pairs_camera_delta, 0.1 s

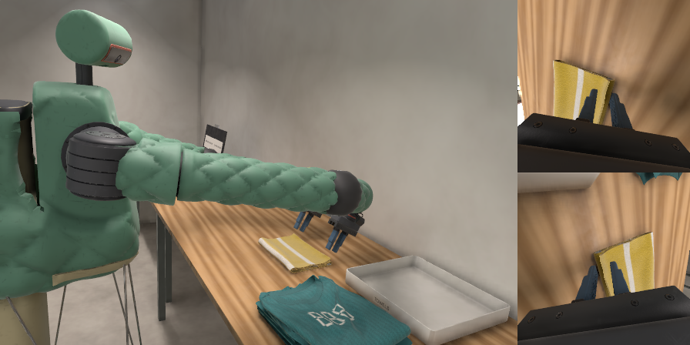R 270 276 1426, -46 89 0, -77 -40 -49, 24. L 170 228 1616, -46 89 -1, 77 40 50, 24. Base. Camera 644, 5 -97 -23

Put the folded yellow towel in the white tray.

R: position x=-4 y=-3 z=-3 rotation rx=+0.8 ry=+0.3 rz=-1.0 grip=+3 | L: position x=-3 y=-3 z=-3 rotation rx=+0.3 ry=+0.2 rz=-1.0 grip=+3 | base forward=+0 left=+0 turn_left=+0.0
